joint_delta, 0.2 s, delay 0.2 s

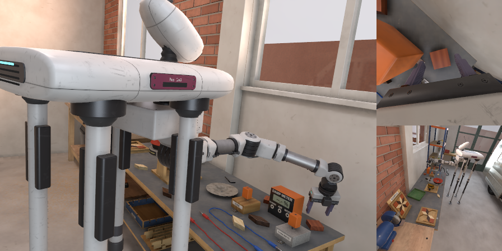R joints 4 92 106 60 101 82 -103, 851 -310 81, 27 21 -94, 61 -80 -1, 73. Torso joints 684. Base. Camera -444 -640 646, 74 65 -19, 67 -74 9

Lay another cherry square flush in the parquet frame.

R498499501500502495503500 B500500500
